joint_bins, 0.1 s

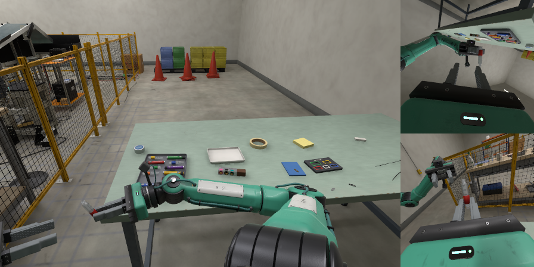R joints -17 60 8 120 -49 29 -66, 520 -323 146, 65 75 -8, 75 -66 -9, 14. L joints 49 -3 -42 79 102 -75 125, 530 -213 192, -42 -89 -19, 91 -41 -8, 40. Torso joints 627. Camera 96 -85 597, 40 -79 -46, -89 -46 0

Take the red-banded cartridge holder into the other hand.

132 115 125 130 129 131 119 1 128 128 128 128 128 128 128 92 128
